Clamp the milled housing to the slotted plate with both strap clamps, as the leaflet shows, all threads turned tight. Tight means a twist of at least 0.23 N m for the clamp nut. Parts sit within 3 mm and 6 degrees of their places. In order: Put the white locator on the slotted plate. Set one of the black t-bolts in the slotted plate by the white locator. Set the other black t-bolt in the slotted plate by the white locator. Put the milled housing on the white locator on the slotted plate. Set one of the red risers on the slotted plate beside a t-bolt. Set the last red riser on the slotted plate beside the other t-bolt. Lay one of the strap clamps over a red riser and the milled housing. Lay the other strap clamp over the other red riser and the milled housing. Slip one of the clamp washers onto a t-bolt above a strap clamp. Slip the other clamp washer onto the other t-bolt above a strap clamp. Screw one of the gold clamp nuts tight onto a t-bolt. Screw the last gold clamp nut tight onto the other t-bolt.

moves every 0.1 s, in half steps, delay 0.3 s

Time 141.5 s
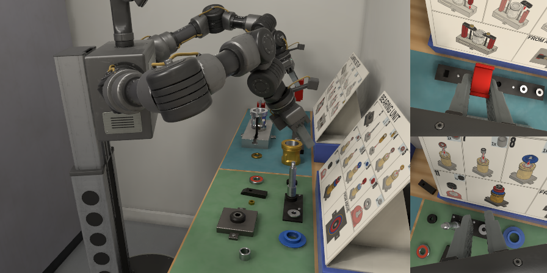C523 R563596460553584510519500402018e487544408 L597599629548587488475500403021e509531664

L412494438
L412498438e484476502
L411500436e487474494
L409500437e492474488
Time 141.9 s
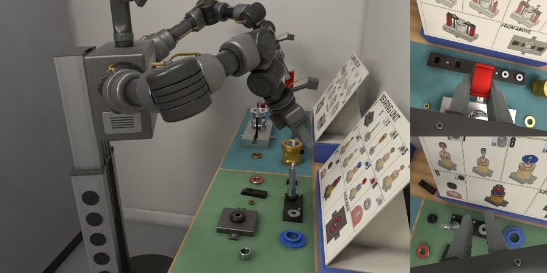C523 R563596460553584510519500402018e487544408 L582590618548587488475501403021e503522666

L408506439e496476482
L413514442e502478476
L422538449e514494469
L436564457e528512466
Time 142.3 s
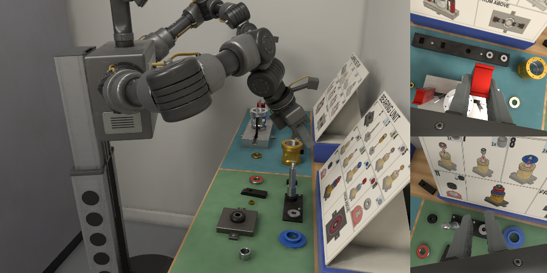C523 R563596460553584510519500402018e487544408 L563590605548587488475500403021e501517665

L458588472e539536473
L478598485e545554477
L489596493e543560483
L492586496e536558487
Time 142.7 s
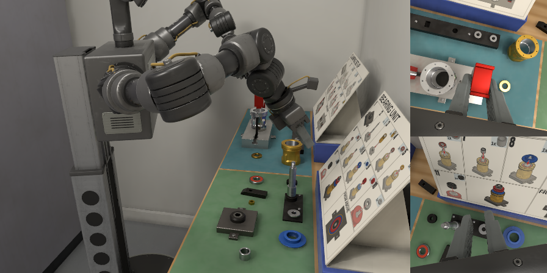C523 R563596460554584510519500402018e487544408 L548600595548587488475500403021e503516659

L496566499e525548493
L496546499e518538496
L497526499e510522499
L498514501e504510501
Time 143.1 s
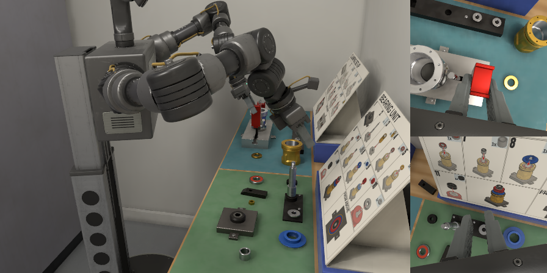C523 R563596460553584510519500402018e487544408 L546619593548587488475500403021e512527655

hold
hold
hold
L500500500
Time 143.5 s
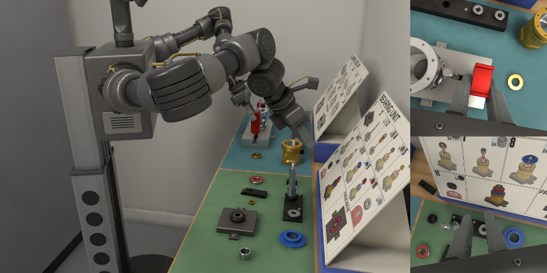C523 R563596460553584510519500402018e487544408 L546625593548587487475500403021e515533655

L500502500
L499504498
L499504498
L500504500
L500506500
L500506500
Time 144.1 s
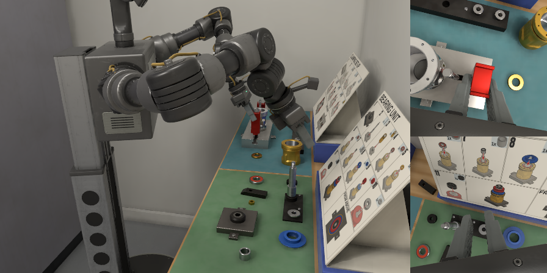C523 R563596460553584510519500402018e487544408 L546625593548587488475500403021e515533654

L500506500
L500504500
L500504500
L498504501
